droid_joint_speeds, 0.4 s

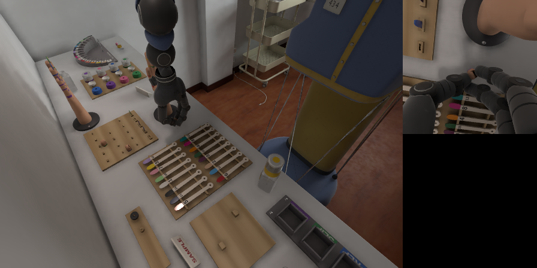R joints 112 35 -124 117 -65 8 -27, 669 -185 836, -3 -3 -100, -97 -25 3, 0, tips 0 -9 174, 15 17 179, -15 0 173. Torso joints 615. Base. Camera 853 332 1365, -32 -58 -75, -85 53 -5

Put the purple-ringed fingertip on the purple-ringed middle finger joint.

[0.29, 0.04, 0.11, 0.02, -0.19, 0.35, 0.17, 1.00, 0.000, 0.000, 0.000, 0.000, 0.000, 0.000, 0.000, 0.000, 0.000, -0.003, 0.000, 0.000, 0.000]
